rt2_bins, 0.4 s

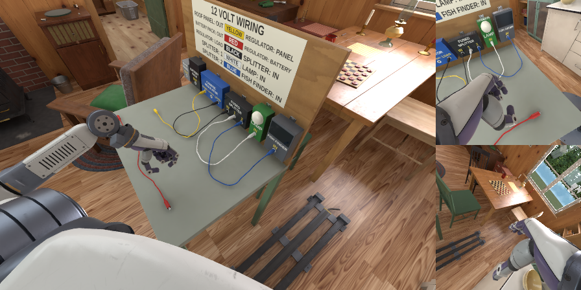R 429 -488 560, 0 0 -100, 100 0 0, 96, tips 15 -12 123, 21 106 124, 4 106 125, -13 107 122, -28 104 102. L 336 320 113, -29 -30 -91, -83 56 8, 16, tips 17 -25 106, 17 -69 108, 7 -44 74, -10 -40 66, -21 -39 60. Base. Head 24 50. Camera 120 31 620, 58 26 -77, 41 -91 0

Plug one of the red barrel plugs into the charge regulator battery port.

0 128 128 128 128 128 128 0 128 128 128 128 128 128 128 128 128 128 128 128 128 128 128 97 129 140 106 127 101 211 128 128 128 128 128 128 128 128 128 128 128 128 128 128 128 128 128 128 128 128
